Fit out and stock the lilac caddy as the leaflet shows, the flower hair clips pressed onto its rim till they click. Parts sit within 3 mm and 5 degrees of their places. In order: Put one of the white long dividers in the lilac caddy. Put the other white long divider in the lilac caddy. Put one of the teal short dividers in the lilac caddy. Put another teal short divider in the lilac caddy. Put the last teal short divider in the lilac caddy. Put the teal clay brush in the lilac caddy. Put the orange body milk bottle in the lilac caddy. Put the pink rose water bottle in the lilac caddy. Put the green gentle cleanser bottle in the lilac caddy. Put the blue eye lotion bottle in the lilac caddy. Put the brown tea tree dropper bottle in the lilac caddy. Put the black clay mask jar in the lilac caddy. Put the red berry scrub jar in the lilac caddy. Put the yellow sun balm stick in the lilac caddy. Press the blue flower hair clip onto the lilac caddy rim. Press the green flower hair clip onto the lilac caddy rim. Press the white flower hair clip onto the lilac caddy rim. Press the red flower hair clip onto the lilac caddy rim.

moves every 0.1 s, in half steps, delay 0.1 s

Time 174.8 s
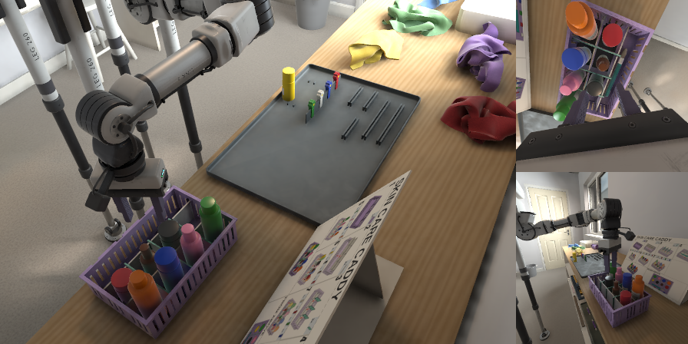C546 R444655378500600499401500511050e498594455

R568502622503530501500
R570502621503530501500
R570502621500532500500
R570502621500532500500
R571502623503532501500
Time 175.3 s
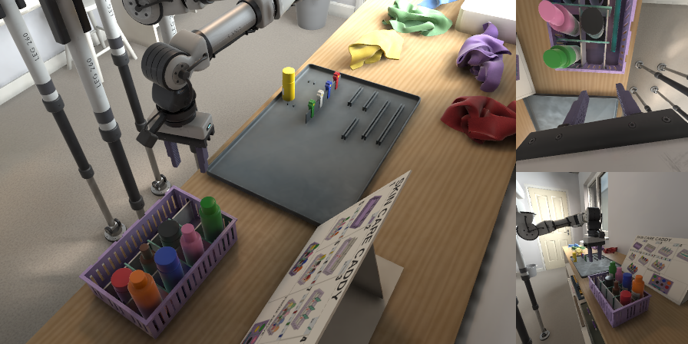C546 R461655410500600499407501538050e515595487

R570502621503530501500
R570502621503530501500
R570502621502532499500e506530656
R570502621500532500500
R570502621501532502500
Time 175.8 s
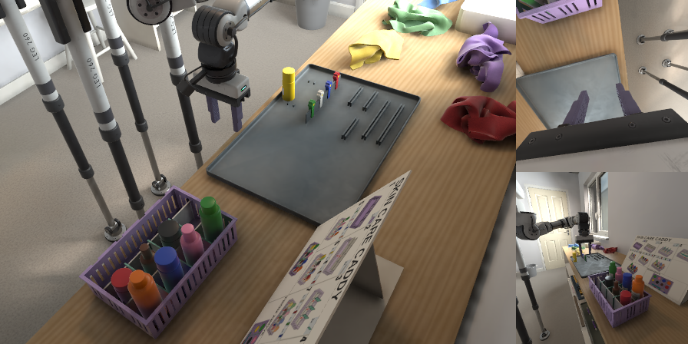C546 R479655441501600499421501562050e518600527

R570502621503530501500
R570502621502530499500
R572502620500532500500
R572502620500532500500
R572504620502528499500e410522619
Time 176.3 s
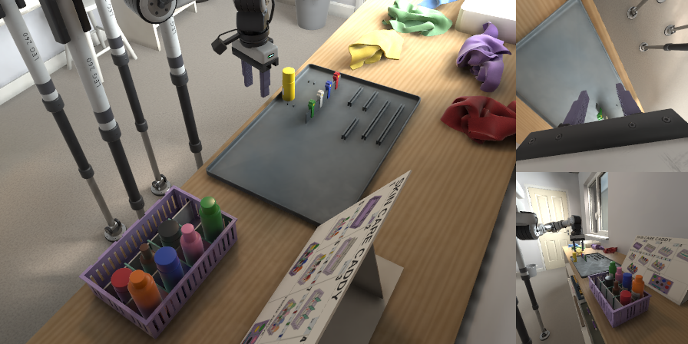C546 R497656473500600499441501581050e502609566

R572508620502524499500e402500605
R570516617502520499500e403502591
R563524605500512500500
R544534574500506500500
R525540543
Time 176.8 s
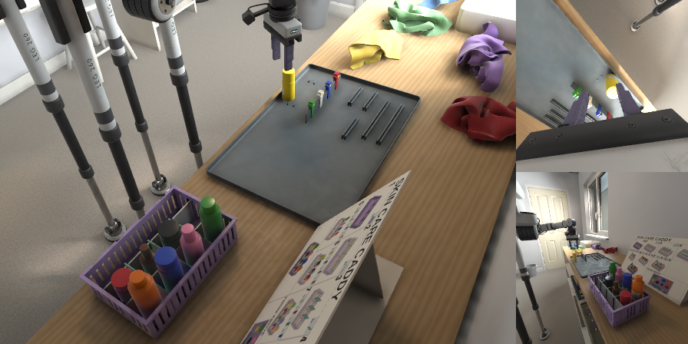C546 R514659502500600499456501590050e480613587

R511528517
R503512505
hold
hold
R502516499
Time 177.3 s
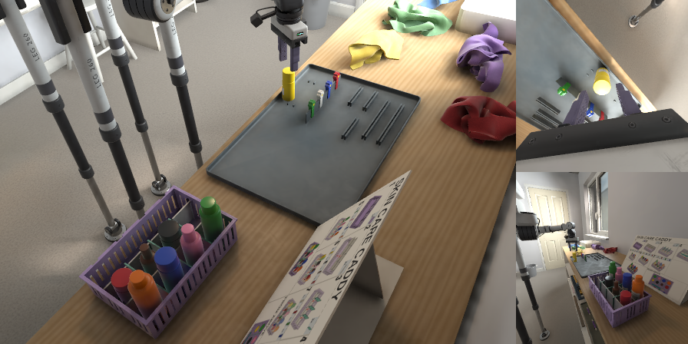C546 R516664506500600499456501590050e478615588

R502530499503500501500
R500530500
R500524500
R500528500
R500532500
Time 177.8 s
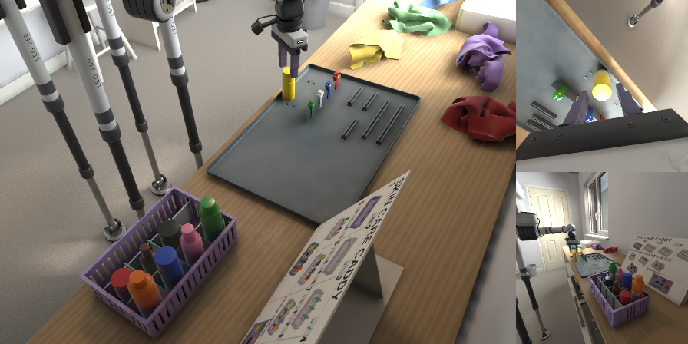C546 R516670506500600500456499590050e479618588

R500522500
hold
hold
hold
R500500500499500498460
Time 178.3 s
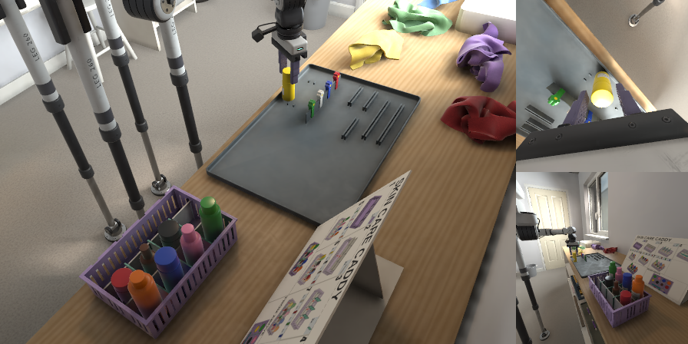C546 R516674506500600500456499590050e479619588

R500500500499500498460
R500500500500500500460
R500500500500500500460
R500500500500500500466
hold
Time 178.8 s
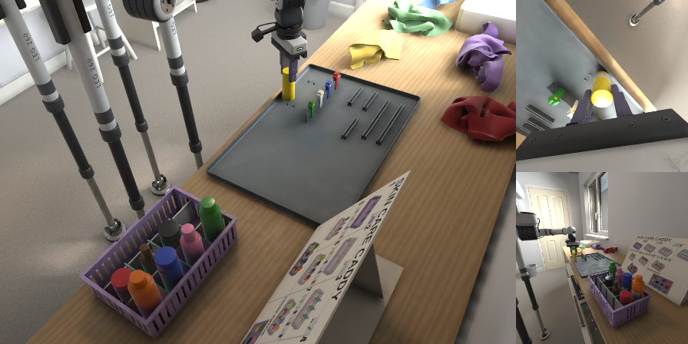C546 R516674506500600500456500590033e478619588

R500492500
R500480500
R492464486
R479450461
R464448433500502500500
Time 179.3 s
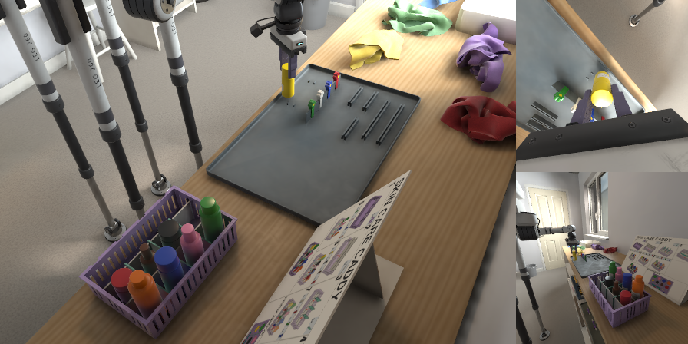C546 R514667502500600500456500590033e481616586

R451456408501504502500
R442466393501506502500e590480422
R439474387500506500500e592480405
R438478385498506501500
R438480384498508501500
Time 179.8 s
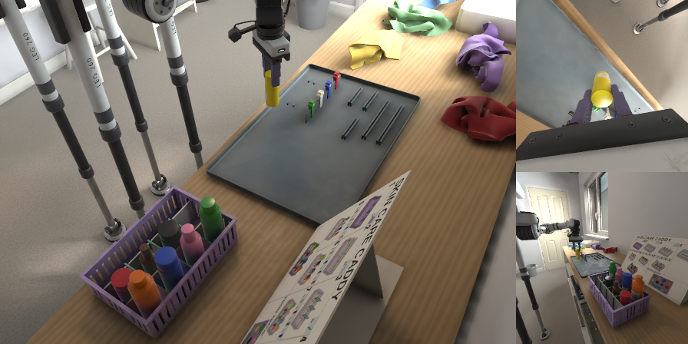C546 R500659475500600501460499592033e503608565

R438482384498508501500
R438484384498506501500
R440482385500506500500
R440482385500506500500
R439482383498506501500
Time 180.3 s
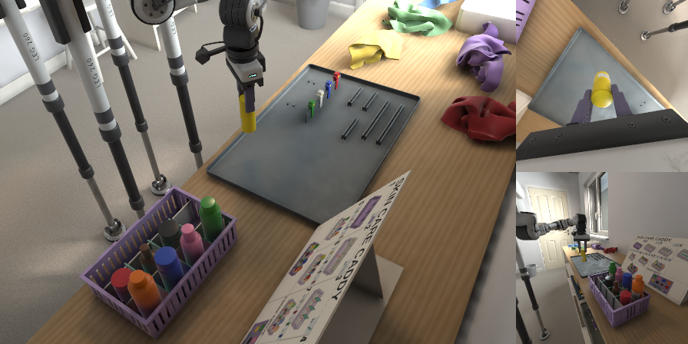C546 R484654445500600501466499594033e518600528

R438482384498508501500
R438482385498508501500
R440482385499506498500
R440484385499506498500
R439486383497506499500
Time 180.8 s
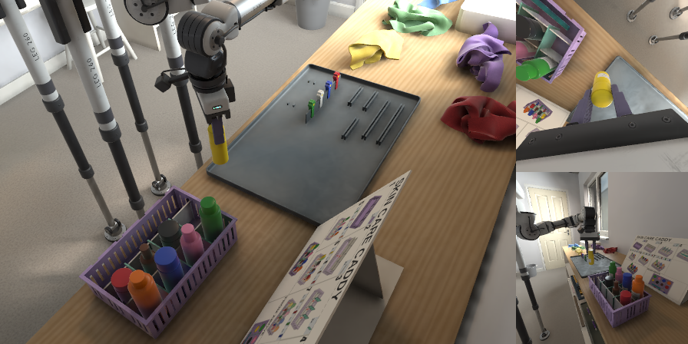C546 R468649415500600501472499596033e516595490

R441494386498506501500
R447502392
R459516415
R477530449
R492532477
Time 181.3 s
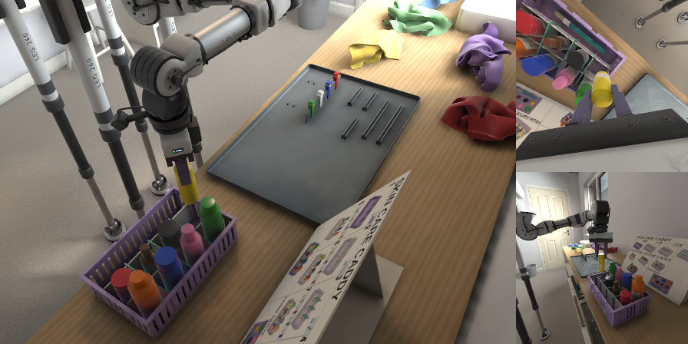C546 R455651391500600501475499597033e506596465

hold
R501504497
hold
hold
R502522499500502500500
R504546498497504499500
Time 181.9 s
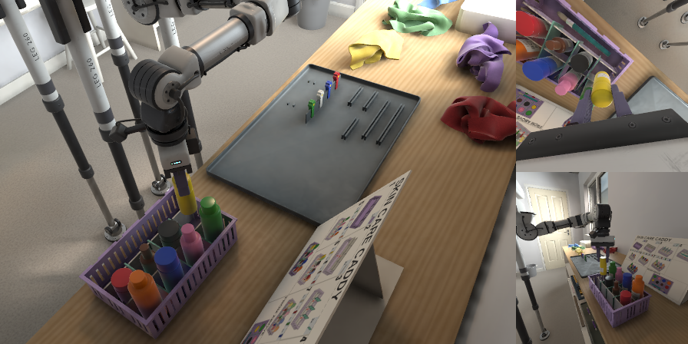C546 R455654390500600500475500597033e506597465

R504558498
R502556499
R500554500
R498554501
R500544500
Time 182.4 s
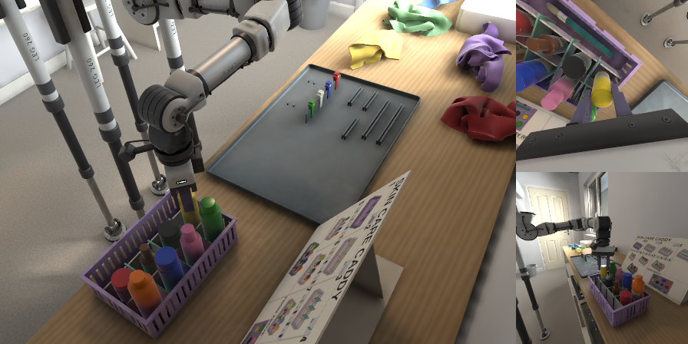C546 R456668389500600499476501597033e507604464

R500532500
R501516502
R498506501
hold
hold
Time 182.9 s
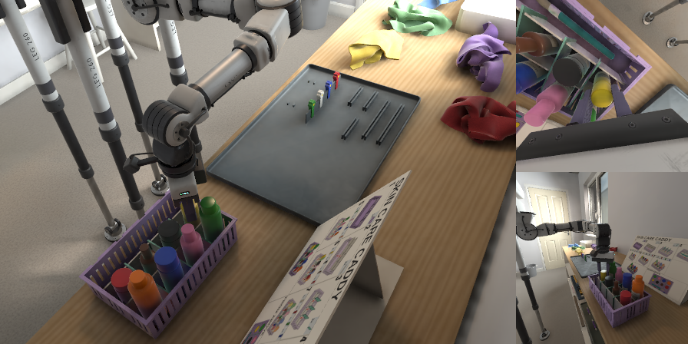C546 R456674390501600499476501597033e507606464

R500506500501500502510
R500506500501500502509
hold
hold
hold
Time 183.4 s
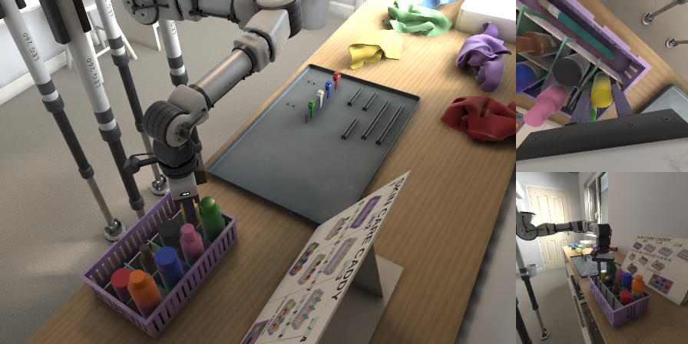C546 R456674390500600500476500597042e507607464

hold
R500484500
R500460500
R507436510
R520422525500502500500e515470533
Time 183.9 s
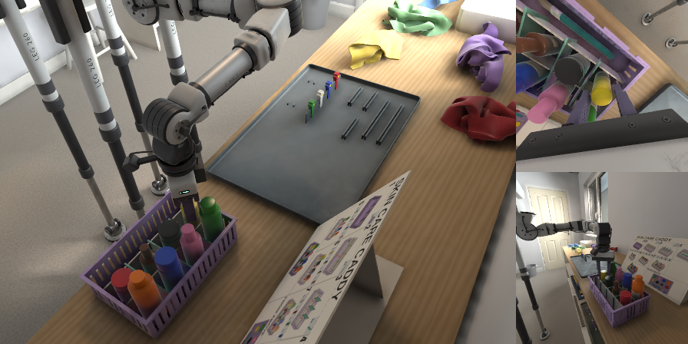C546 R456669390500600499476501597042e507603465

R541432551500506500500
R563458580502512499500
R578484599502518499500
R584496605500522500500
R585504607501526502500
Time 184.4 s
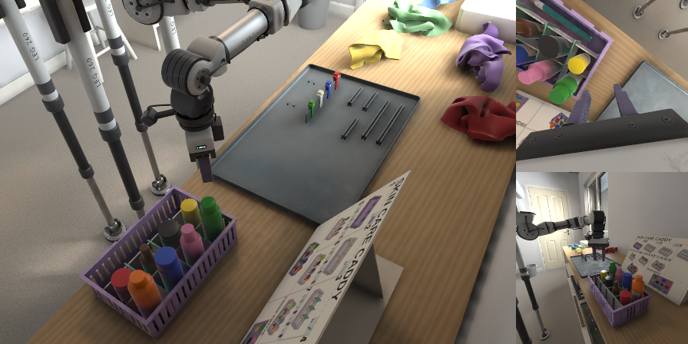C546 R470657408500600499486501599042e517600489

R585506607503526501500
R585508607502526499500
R585508607502526499500
R585508607502526499500
R585506607502526499500e482526635
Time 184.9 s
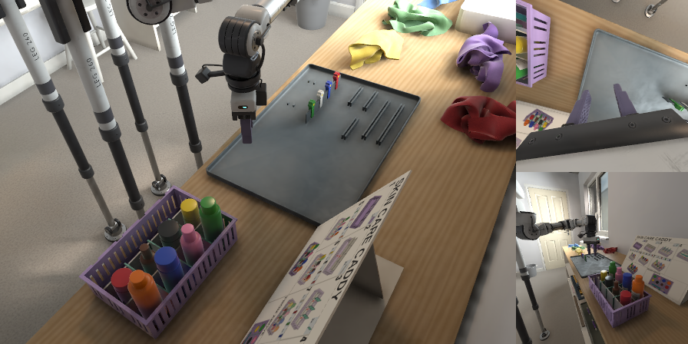C546 R492659436500600499509501600042e519603525

R585506607500526500500e471528627
R585506607501526502500
R585506607502526499500
R584506605502526499500
R584506605502526499500
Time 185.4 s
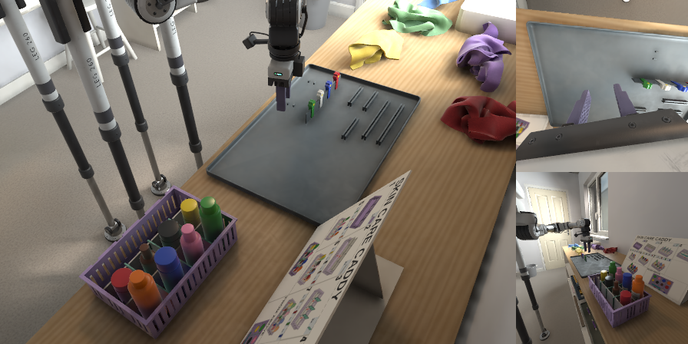C546 R513660464500600499532501595042e509609556

R585506607502526499500
R585508607502524499500
R584510605502524499500
R580520598502520499500
R570538587500514500500
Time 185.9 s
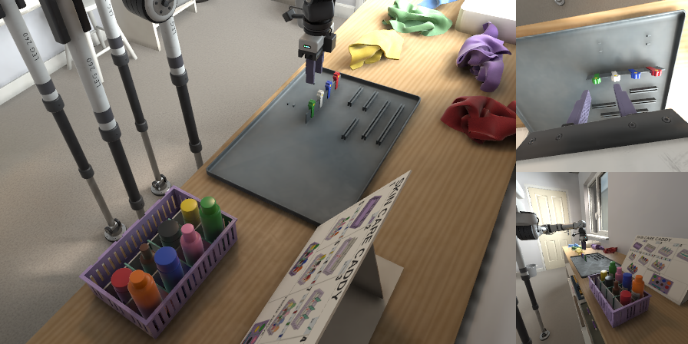C546 R535662491500600500552500585042e496612574

R553554565
R528558535501502497500e488534511
R510544510
R501522502
R500504500500500500500
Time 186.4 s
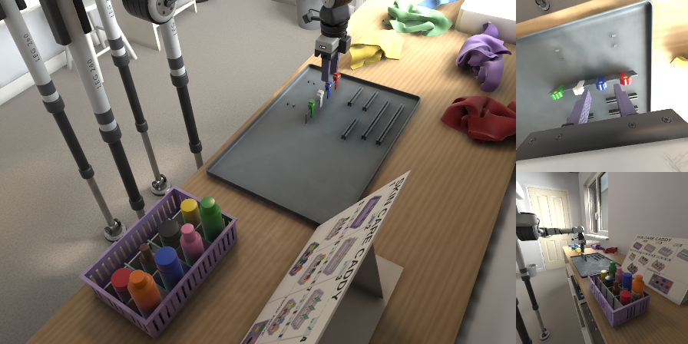C546 R544674503500600500556500583042e492619577

hold
hold
hold
R499512498500500500494
R498522496
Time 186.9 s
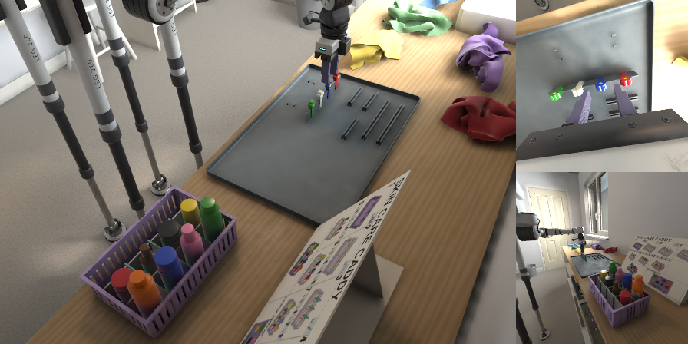C546 R544675503500600500556500583042e493619577

R498524496
R499518498
R500522500
R500528500
R500522500
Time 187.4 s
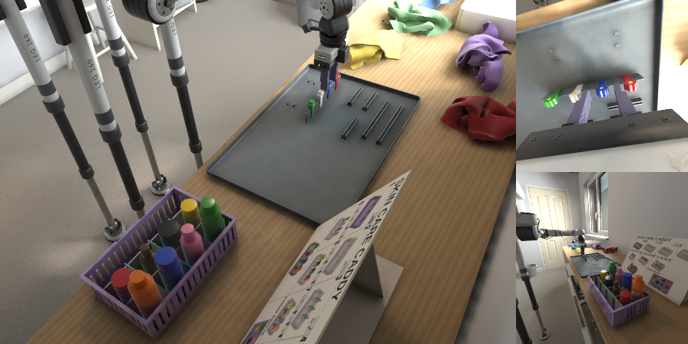C546 R544681502500600500556500583037e493622577

hold
hold
R500500500
hold
hold
R500500500500500500464
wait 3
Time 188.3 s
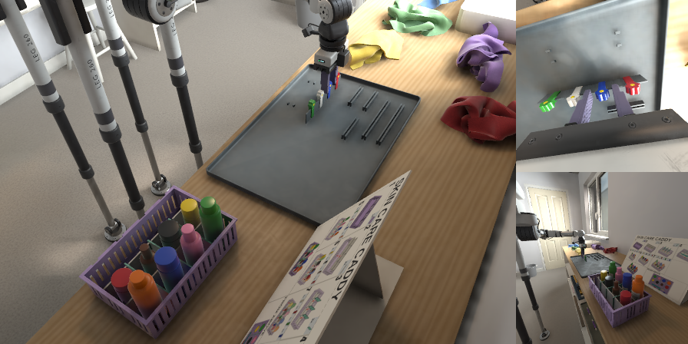C546 R544683502500600500556500583023e493623577

hold
hold
R500494500
R500482500
R500468500
R500454500
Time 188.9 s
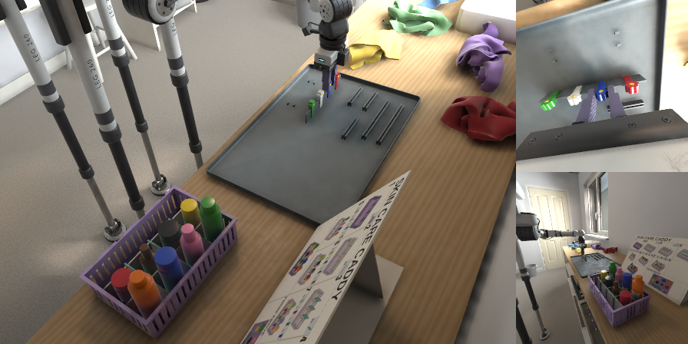C546 R544680502500600500556500583021e493621577

R493438490
R477422474
R453428450e517472484
R429450427
R414474408
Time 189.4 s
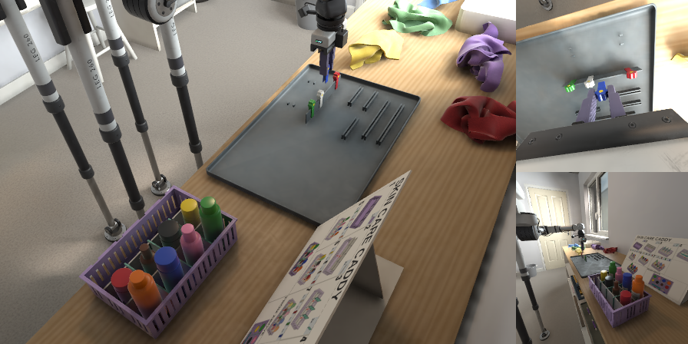C546 R537663495500600500556500583021e496613574

R406488401
R406492401
R404494402
R406496401499502503500
R405496399
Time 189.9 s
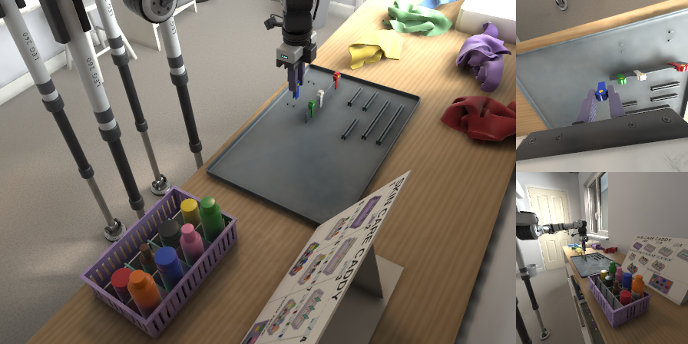C546 R513660470500600501556499583021e509609556

R406494401
R406494401
R406494401
R406496401
R406496401
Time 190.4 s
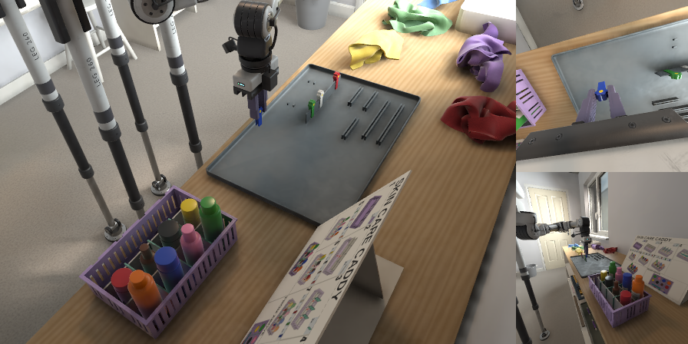C546 R489659443500600501557500582021e519605524

R408494400
R408494400
R406494401
R406496401
R406494401
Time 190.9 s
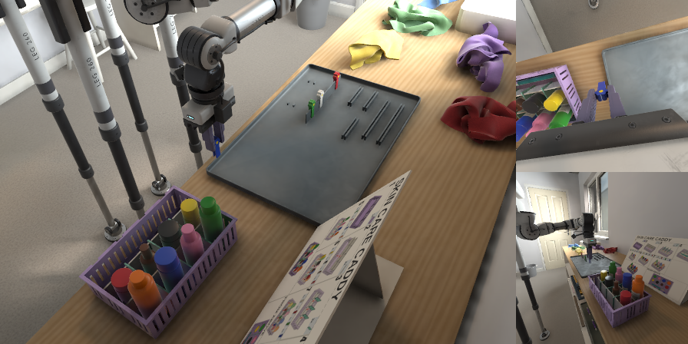C546 R464658417500600501557500582021e516601486

R408494400497502499500
R408494400
R408496400
R408496400
R408496400
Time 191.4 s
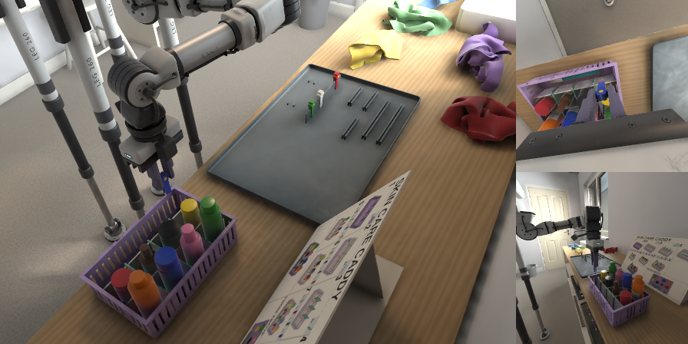C546 R440656391500600500557500582021e499599454

R408498400
R411504402
R416514407
R432524425
R458536452
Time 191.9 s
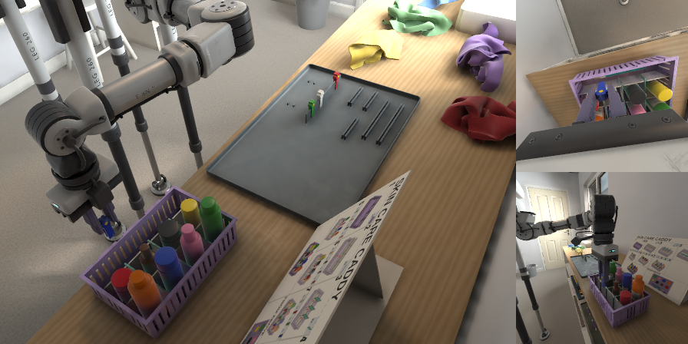C546 R417658366500600501557500582021e474601433

R485534476
R498520492
hold
hold
hold
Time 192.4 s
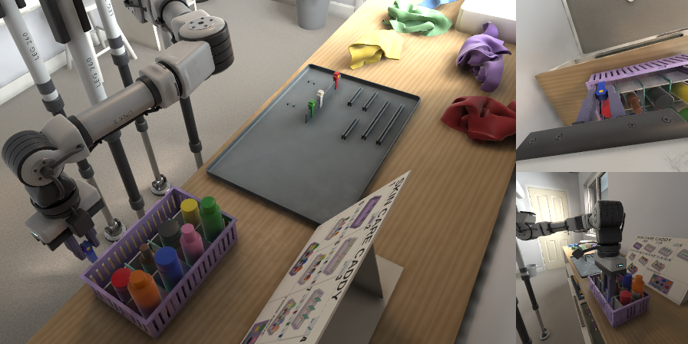C546 R413663362500600500557500582021e471604431

R501504502
R501508502
R500510500
R500506500
R500506500
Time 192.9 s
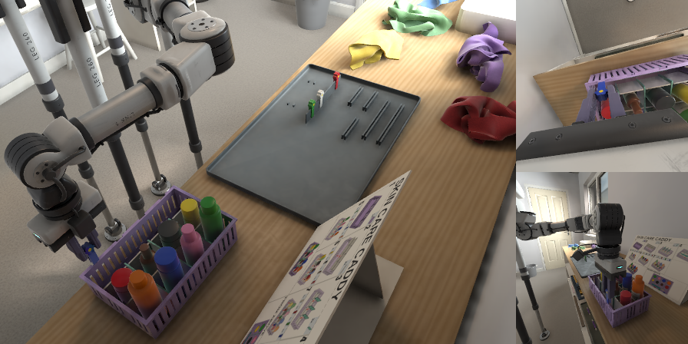C546 R413665362500600500557500582021e471605431

R500508500
R500510500
R500512500
hold
hold
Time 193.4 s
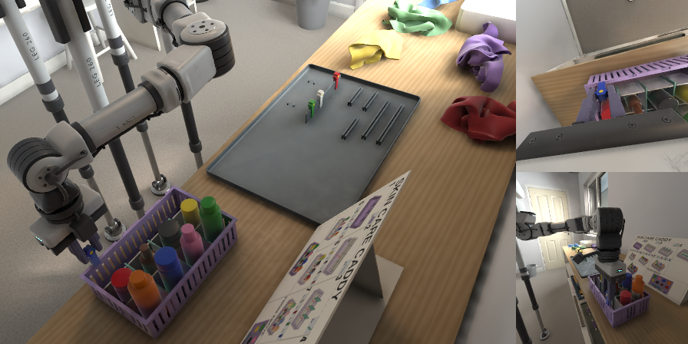C546 R413667362500600500557500582021e471606431

hold
R498514501
R498528501
R500532500
R500526500
R500520500
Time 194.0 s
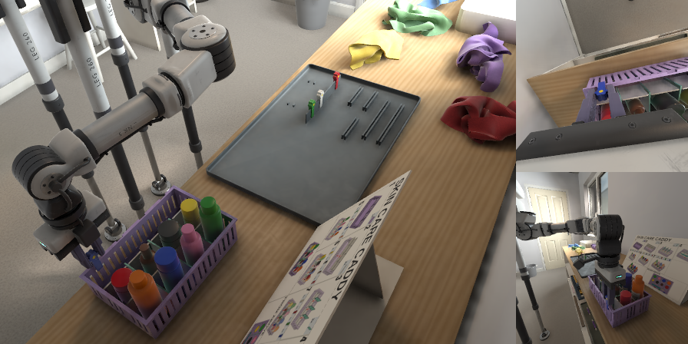C546 R413672362500600500557500582021e471609431

R500514500
R500510500
hold
hold
R500504500
R502498499
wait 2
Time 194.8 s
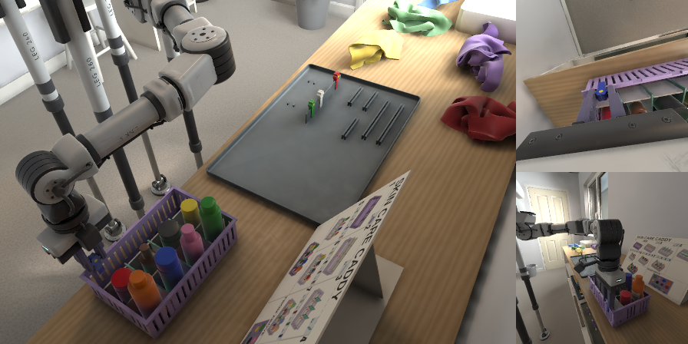C546 R413673362500600500557500582021e471609431

R502500499
R500504500
hold
hold
R502504499500500500513
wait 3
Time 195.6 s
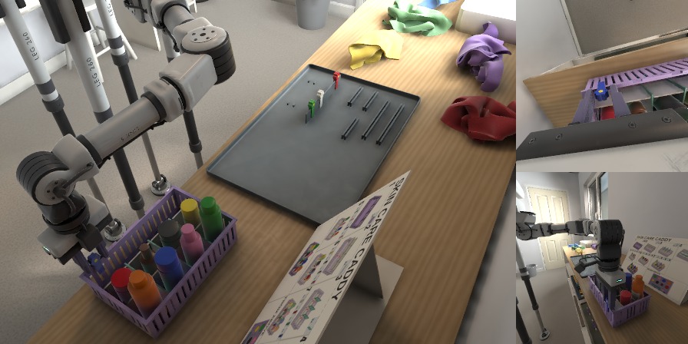C546 R413674362500600500557500582034e471609431

R498488501
R498466501
R511450512
R533446532
R558458557e572484545
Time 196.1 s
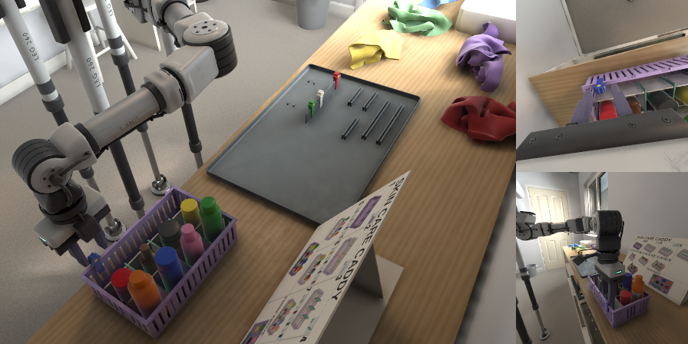C546 R416665365500600500557501582034e475605433

R579472580e594488565
R593488593
R597496600
R597502600
R599504599
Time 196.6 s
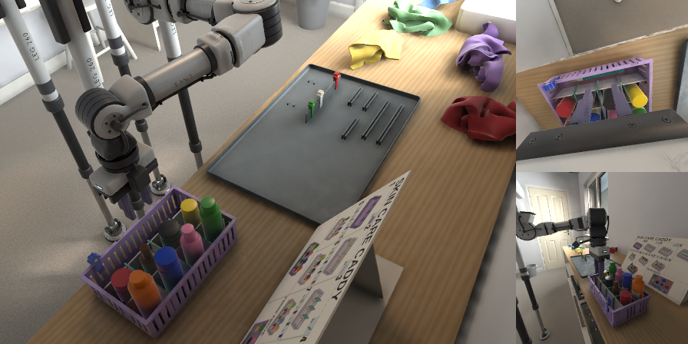C546 R438661388500600499557501582034e500602455

R599506599
R600506601
R600506601
R599506599503498501500
R597504600
